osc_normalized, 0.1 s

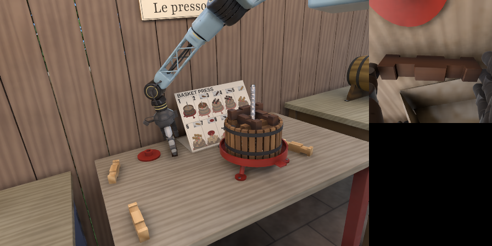R 802 -224 41, -12 -13 -98, 66 -75 2, 152, tips 0 -93 175, 30 89 178, 0 90 177, -30 89 178. Camera 120 602 525, 55 -76 -34, -83 -55 -9

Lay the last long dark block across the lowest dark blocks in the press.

[0.000, 0.000, 0.000, 0.000, 0.000, 0.000, -0.86, 0.000, 0.084, 0.022, 0.000, -0.044, 0.008, 0.000, -0.039, 0.008, 0.000, -0.044, 0.007]
